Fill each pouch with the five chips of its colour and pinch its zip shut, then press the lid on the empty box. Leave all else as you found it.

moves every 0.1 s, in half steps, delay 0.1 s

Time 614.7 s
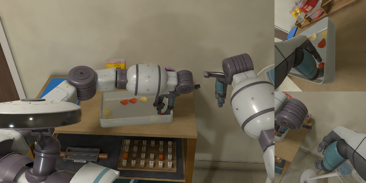C535 R574677486500600500519500598031t522532653i530584655m506583654e584660352 L519728526482597482557495418012t522465653i523419655m509446592e432661500

L503500495t500495500i501507500
L503500497t500496500i501506500
L503500497t500496500i501507500
L503500495t500496500i501507500
L503500495t499495500
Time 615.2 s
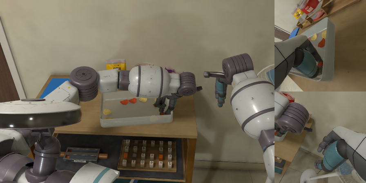C535 R574677486500600500519500598031t522532653i530584655m506583654e583660352 L520728525480597483557498418000t522458653i524430656m509446592e434661498

L503500495t499495500i500504499
Lt500498499i500504499
L500498498t501496498i501507498m500500497e502494499
Lm500501496e502492499
L500496500t501495499i501507498m500500496
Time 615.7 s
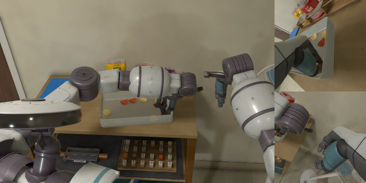C535 R574677486500600500519500598031t522532653i530584655m506583654e584660352 L521728524480597483557498418000t521454653i525434655m509446592e434661498

L500496500t502495499m500500496
L500494500m500500496
L500492500m500500496
L497484505
L494474509i501504499m500499497
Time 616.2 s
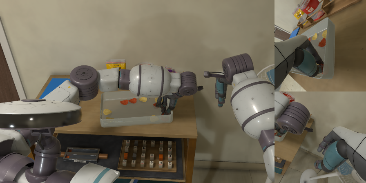C535 R574677486500600500519500598031t522532653i530584655m506583654e584660352 L521727524480597483557498418000t521454653i525437655m509446585e434660498

L494454509
L497436505e495456495
L500418502e501436488
L500416500e500432484
L500446498e499456487
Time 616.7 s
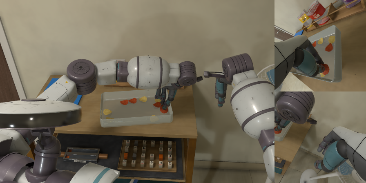C535 R574677486500600500519500598031t522532653i530584655m506583654e584660352 L520713525480597484557498418000t521454653i526437655m509445582e433650497

L500482500
hold
L501500502
L499498504
L488486532508502500500
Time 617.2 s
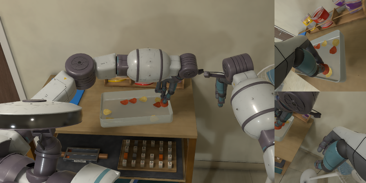C535 R575677486500600500519500598031t522532653i530584655m506583654e584660353 L520706526480597483557498418000t521454653i526437655m509445582e433645495

L480472565515506499500
R500500502 L472464588519508498500t503494499i500504499e467490519
L471462596521508499500e462494520
L468462597521508499500e464496520
L469462595521510499500
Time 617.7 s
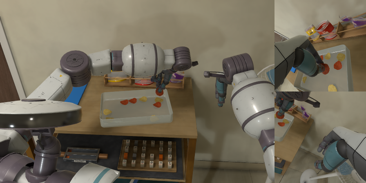C535 R574677486500600500519500598031t522532653i530584655m506583654e584660353 L515698543480598497553508415000t522453653i525436655m509445582e427642498

L471460596523510499500
L471460596523508497500
L471464596525510498500
L468468597525510498500e468484513
L470472600521508499500e475490508
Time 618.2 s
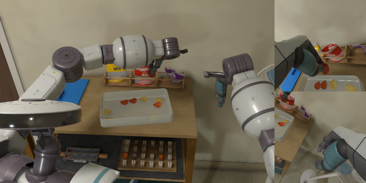C535 R575677486500600500519500598031t522532653i530584655m506583654e584660352 L507688570481597518546524414000t522453653i525436655m509445582e419639502

L469474602515506499500e483508510
L469486602513506499500
L471500594513506497500
L480524563511504498500
L491544529
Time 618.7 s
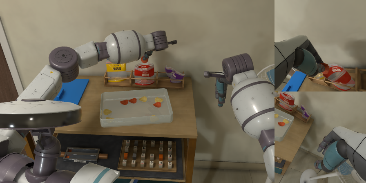C535 R574677486500600500519500598031t522532653i530584655m506583654e584660353 L498683599483593532541536416000t522453653i525436655m509445582e415643505

L500552508
L501548502
L500530500e498506501
Le502498500
hold
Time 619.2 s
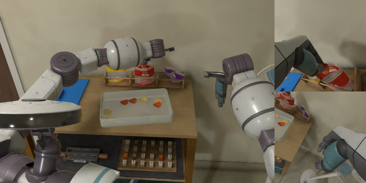C535 R575677486500600500519500598031t522532653i530584655m506583654e584660352 L498694601484593534540537417000t522453653i525436655m509445582e414647507

L500500500
hold
hold
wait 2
Lt501497499i500503499
Lt500499500i500501500
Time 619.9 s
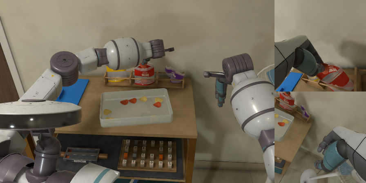C535 R574677486500600500519500598031t522532653i530584655m506583654e584660353 L497694601484593534540537417000t522453653i525436655m509445582e414647507

Lt500501500i500499500
hold
Lt501501500
Lt501500500i500496501
Lt501503500i499491501
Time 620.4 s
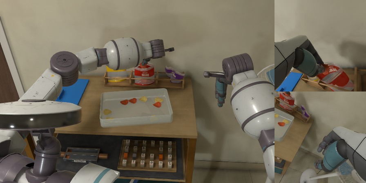C535 R574677486500600500519500598031t522532653i530584655m506583654e584660353 L497694601484593534540537417000t521456654i525437655m509445582e414647507

Lt500508499i497483500m500501505
Lt500512499i497478500m500500507
Li498486499m500500507
Lt500504500i500495499m500500506
Lt500499501i500501500m500500503
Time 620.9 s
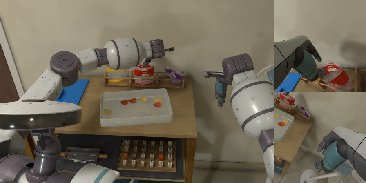C535 R574677486500600500519500598031t522532653i530584655m506583654e584660353 L497694601484593534540537417016t521467653i523417655m509445589e414647507

Lm500500502
Lt500498500i500501500m500500501
hold
hold
L501488496
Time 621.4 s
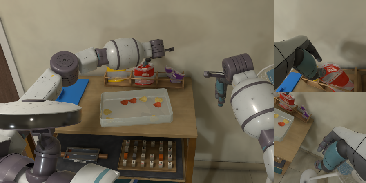C535 R574677486500600500519500598031t522532653i530584655m506583654e584660353 L497694601484593534540537417013t522465653i523419655m509446592e414647507

L503466488498502500500
L507456479496510499500
L510470467492522498500
L513492454488532497500e438470516
L517502438486534497500
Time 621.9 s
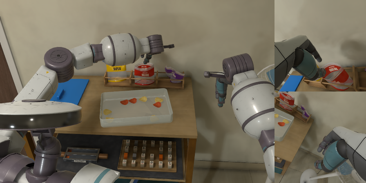C535 R575677486500600500519500598031t522532653i530584655m506583654e584660353 L500687595488594532531534411013t522465653i523419655m509446592e409642507

L518508436486536497500
L515512448486536497500
L510512465484534496500
L508514475484534496500
L508516477484536496500e452510513
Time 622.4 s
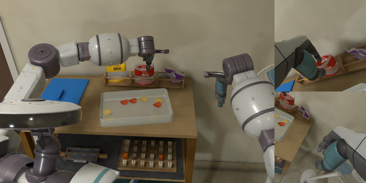C535 R575677486500600500519500598031t522532653i530584655m506583654e584660352 L504689581499597523501523403013t522465653i523419655m509446592e393640512

L509518471484536496500e456512512
L510520465486536497500e460514511
L511522464486536497500
L510520465486534497500
L512520468484534496500
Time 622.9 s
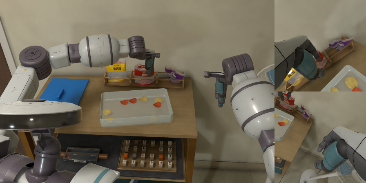C535 R575677486500600500519500598031t522532653i530584655m506583654e584660353 L507694571507599509467511406013t522465653i523419655m509446592e381644515

L512522466484536496500
L512522466486536497500
L512520468486534497500e484524506
L511522470484534496500
L511516474485536494500
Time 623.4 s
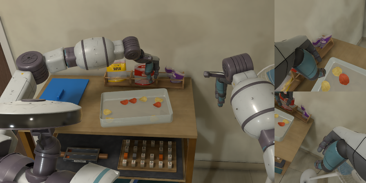C535 R574677486500600500519500598031t522532653i530584655m506583654e584660353 L510699563509599495441502419013t522465653i523419655m509446592e377650517

L507516481487536495500
L505514487486534497500
L507516489484536498500
L509526482486532497500e514538503
L512550468490524498500e508538502
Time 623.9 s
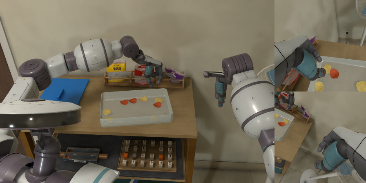C535 R574677486500600500519500598031t522532653i530584655m506583654e584660353 L512703557508598480418495443013t522465653i523419655m509446592e377660518

L513570464492516498500e505544503
L511576474494512499500e506548501
L505564489496508499500e504540501
L502530499
L498512500
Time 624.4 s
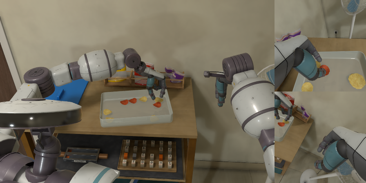C535 R575677486500600500519500598031t522532653i530584655m506583654e583659352 L515719551506596474411494454013t522465653i523419655m509446592e378671519

hold
hold
hold
L508524500
L515546499
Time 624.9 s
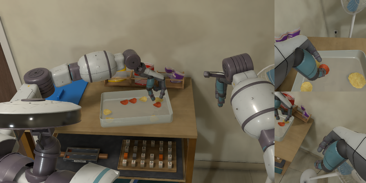C535 R574677486500600500519500598031t522532653i530584655m506583654e584660352 L515719551507596474411494454013t522465653i523419655m509446592e378672519

L511550498
L504534501
L500516500
hold
hold
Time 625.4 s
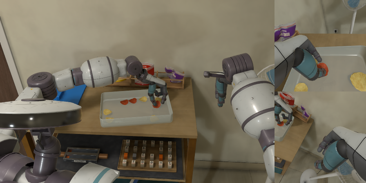C535 R574677486500600500519500598031t522532653i530584655m506583654e584660353 L516728550507596474411494454013t522465653i523419655m509446592e380677518

hold
hold
L496502499503500497500t500499500i500501500
L495500497504500493500t500496500i500504500
L492500498e481498502
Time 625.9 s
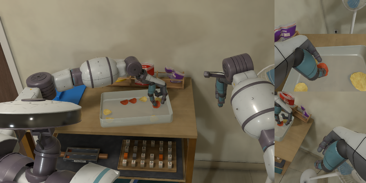C535 R575677486500600500519500598031t522532653i530584655m506583654e584660352 L516728550509597475411496454012t522465653i523419655m509446592e379677519

L495500497t500496500i501505500
L497500497t499496500i500505500
L497502497t499496500i500504500
L496500499t500496500i501505500
L494502499t500496500i501505500
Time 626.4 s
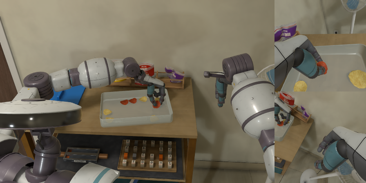C535 R575677486500600500519500598031t522532653i530584655m506583654e584660352 L515728549510596476411498454002t521458653i524426655m509446592e376677519

L494502499t500496500i500499500
Lt500496500i500499500
L498500500t500496500
L499498498t500496500
L500496500t500496500
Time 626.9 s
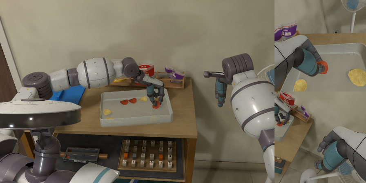C535 R574677486500600500519500598031t522532653i530584655m506583654e584660352 L514728549510596476411497454000t522453653i524427655m509446592e375677519

L500494500t499499499i500503499
L500494500t500496498i501507498m500500497
L502492500i501507498m500501496
L505484503t500496499m500500496
L509474504m500500496
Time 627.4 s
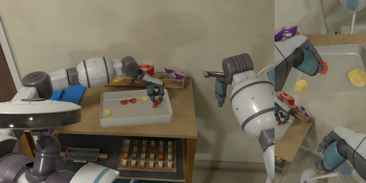C535 R574677486500600500519500598031t522532653i530584655m506583654e584660352 L514726549510596476411497454000t522450652i525431654m509446589e375676519

L509454504m500500496
L507434504m500500496e508464500
L502418500m500500497e506454499
L500416500e505456497
L500444500m500499498
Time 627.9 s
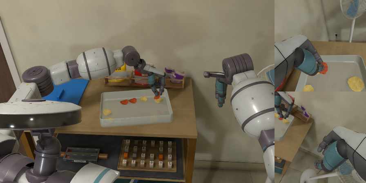C535 R575677486500600500519500598031t522532653i530584655m506583654e584660353 L516710550510596476411498454000t522449652i525431654m509446584e377669519

hold
hold
hold
hold
hold
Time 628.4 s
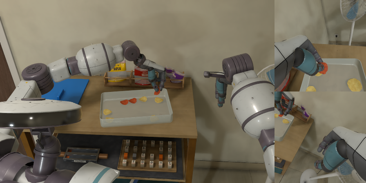C535 R575677486500600500519500598031t522532653i530584655m506583654e583659352 L516706550510596476411497454000t522449652i525431654m509445582e378666519

L500498498
hold
L500500500
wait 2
L495522497
L491544496
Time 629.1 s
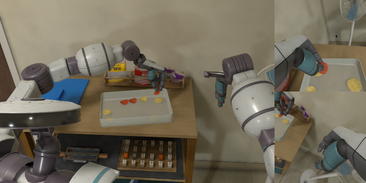C535 R574677486500600500519500598031t522532653i530584655m506583654e583659352 L516706550510596476411497454000t522449652i525431654m509445582e378666519

L488558497
L488554499e483522502
L488552497e483520502
L488544497t501496499i500502500e485520501
L494528499
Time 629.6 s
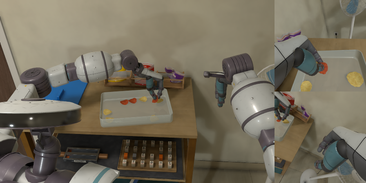C535 R574677486500600500519500598031t522532653i530584655m506583654e584660352 L512720549510596476411497454000t522449652i525431654m509445582e373673519

hold
hold
L500500500i500504499
hold
hold
hold
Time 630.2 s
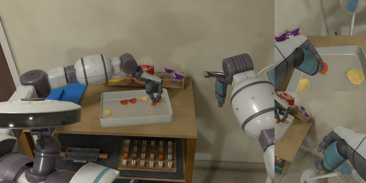C535 R574677486500600500519500598031t522532653i530584655m506583654e583659352 L512723549510596476411497454000t522449653i524431655m509445582e373674519

L500500502
hold
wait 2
Lt501498499i500502499
Lt500499500i500501500
Lt500501500i500499500
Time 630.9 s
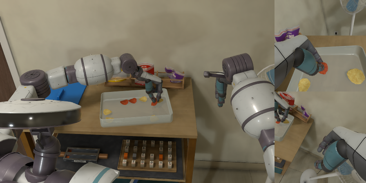C535 R574677486500600500519500598031t522532653i530584655m506583654e583659352 L512723549510596476411497454000t522450653i524431655m509445582e373674519

Li500499500
Lt500501500i500499500
Lt500501500i500498500
Lt500505500i499495500m500500501
Lt500510500i499492500m500500503
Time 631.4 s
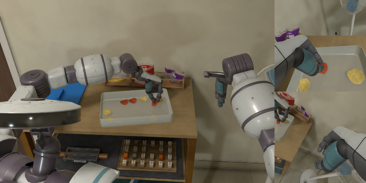C535 R574677486500600500519500598031t522532653i530584655m506583654e583659352 L512723549510596476411497454000t521451653i524429655m509445582e373674519

Lt500512500i499490500
Lt500510500i499494500m500502506
Lm500502505
Li500499500m500501505
hold
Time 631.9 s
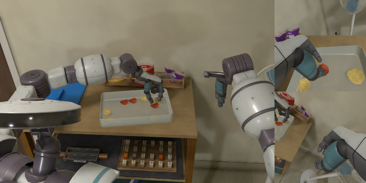C535 R574677486500600500519500598031t522532653i530584655m506583654e583659352 L512723549510596476411497454011t521465653i523419655m509447589e373674519

Lm500499503
L500488500
L500464500
L500458500
hold
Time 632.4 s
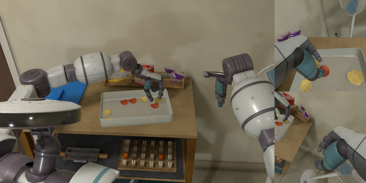C535 R574677486500600500519500598031t522532653i530584655m506583654e583659352 L512718549510596476411498454013t521465653i523418655m509446592e373673519

L500496500
hold
hold
L500502498509506504500
L501504496518512511500
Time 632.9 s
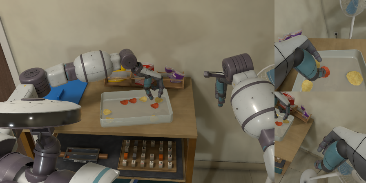C535 R574677486500600500519500598031t522532653i530584655m506583654e583659352 L512717549509597476411497454013t521465653i523419655m509446592e373672519

L499508494521514513500
L500510492521514513500e513474499
L499508494521514513500
L499506498518512513500
hold
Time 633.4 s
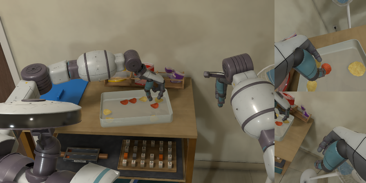C535 R575677486500600500519500598031t522532653i530584655m506583654e584660353 L511719549496600495406494465013t521465653i523419655m509446592e377666519

hold
L500500500500500500500
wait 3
L500500498
hold
hold
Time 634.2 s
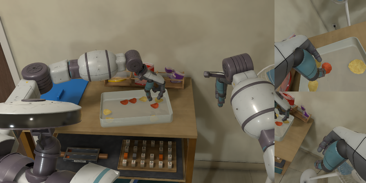C535 R574677486500600500519500598031t522532653i530584655m506583654e584660353 L511719548494600497406494467013t521465653i523419655m509446592e378665519

hold
L509524498
L515546497
L513550497
L506534501e506510499
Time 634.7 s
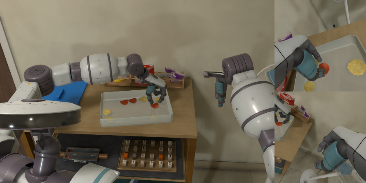C535 R574677486500600500519500598031t522532653i530584655m506583654e584660353 L513725548494600497406493467013t521465653i523419655m509446592e379668519

L500518500
hold
hold
L500504502
hold
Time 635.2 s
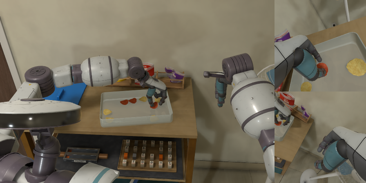C535 R574677486500600500519500598031t522532653i530584655m506583654e583659352 L513728548494600497406494467013t521465653i523419655m509446592e380669519

Li500501500
L496502499503500497500t500496500i500504500
L494500499504500493500
L492500498i500505500
L494500499t500497500i501504500
L496500499i501504500
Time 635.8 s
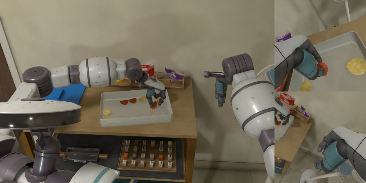C535 R574677486500600500519500598031t522532653i530584655m506583654e584659352 L513728548498600499406498467007t521462653i523423655m509446592e377670519

L496500499t500497500i501505500
L494498499t500497500i500504500
L494498499t500497500i500504500
L495500497t499497500i500505500
L497500497t500497500i501505500
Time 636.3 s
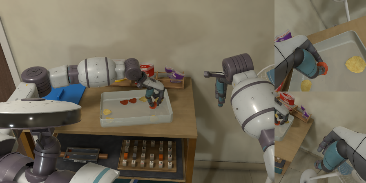C535 R574677486500600500519500598031t522532653i530584655m506583654e584659352 L511728547498600499406498467000t522458653i524429655m509446592e375670519

Lt500497500i501505500
L500498500t500496501
L500496500t500499500i500503499
L500494500t501496499i501506498m500500497
L500494500m500501496
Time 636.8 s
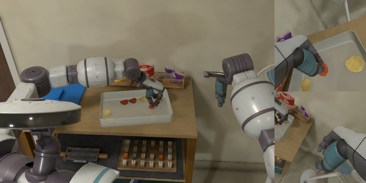C535 R574677486500600500519500598031t522532653i530584655m506583654e583659352 L511728547498600499406498467000t521455654i525434655m509446592e375670519

L500492500t501494498i501506498m500500496
L505486503m500500496
L509474504m500500496
L510454502m500500496
L506434501e509462498
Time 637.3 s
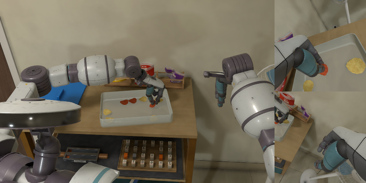C535 R574677486500600500519500598031t522532653i530584655m506583654e584659352 L512724547498600499406497467000t522454653i525436655m509446586e376668519

L502418500m500499498e505454497
L500416500e501460496
L500446500e505474497
hold
L502500500
